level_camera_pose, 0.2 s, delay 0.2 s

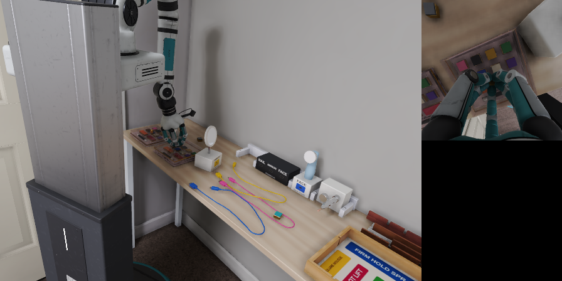R -97 564 1179, 27 96 9, -54 22 -81, 8, tips 0 -12 146, 12 -4 145, 8 10 145, -7 10 145, -11 -3 146. Base. Camera 625, 4 42 91, 100 -9 0
R476641545527596509446522419008t500500500i500500500m500500500r500500500l500500500 B500500500

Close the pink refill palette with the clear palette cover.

R476643545524597508445520419009t501520486i475509481m484479482r515475478l526508480
